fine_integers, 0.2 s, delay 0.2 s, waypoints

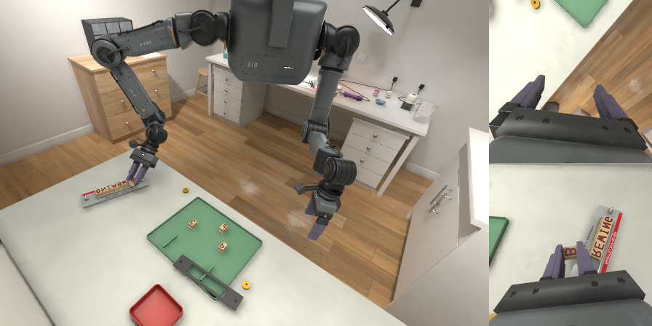R 243 -522 876, 63 -38 -67, -44 -89 10, 25. L 520 125 977, 8 -12 -99, -98 19 -10, 94. Base. Camera 973 -172 1580, -77 10 -63, 5 99 10
24318,-52163,87644,25938,-5430,11099,2530,51961,12494,97693,19718,-24159,2176,9400,0,0,0

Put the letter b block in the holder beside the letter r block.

21164,-54670,87199,22650,-10595,8978,2219,51978,12458,97697,19716,-24157,2180,9400,7,-79,6
